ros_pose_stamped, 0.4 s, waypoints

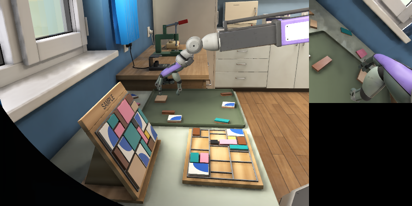R 821 -72 842, 0 0 -100, 100 -7 0, 61, tips 15 9 122, 24 85 123, 6 85 122, -8 31 78, -18 32 70. Base. Camera 777 1093 1205, 9 -94 -33, -100 -8 -4
pose: {position: {x: 0.8214, y: -0.0720, z: 0.8416}, orientation: {x: -0.731, y: -0.682, z: 0.002, w: 0.000}}
gripper: {position: 0.0609}
thumb: {thumb_x: 0.0150, thumb_y: 0.0093, thumb_z: 0.1221}
index: {index_x: 0.0241, index_y: 0.0852, index_z: 0.1226}
middle: {middle_x: 0.0064, middle_y: 0.0851, middle_z: 0.1225}
ring: {ring_x: -0.0084, ring_y: 0.0311, ring_z: 0.0781}
little: {little_x: -0.0182, little_y: 0.0324, little_z: 0.0700}
base: {forward: 0.0000, left: 0.0000, turn_left: 0.000}

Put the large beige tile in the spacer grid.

pose: {position: {x: 0.8611, y: -0.1323, z: 0.8235}, orientation: {x: -0.734, y: -0.679, z: -0.001, w: -0.001}}
gripper: {position: 0.0611}
thumb: {thumb_x: 0.0151, thumb_y: 0.0090, thumb_z: 0.1221}
index: {index_x: 0.0241, index_y: 0.0849, index_z: 0.1226}
middle: {middle_x: 0.0063, middle_y: 0.0848, middle_z: 0.1225}
ring: {ring_x: -0.0085, ring_y: 0.0312, ring_z: 0.0775}
little: {little_x: -0.0180, little_y: 0.0325, little_z: 0.0704}
base: {forward: -0.0002, left: -0.0002, turn_left: 0.000}
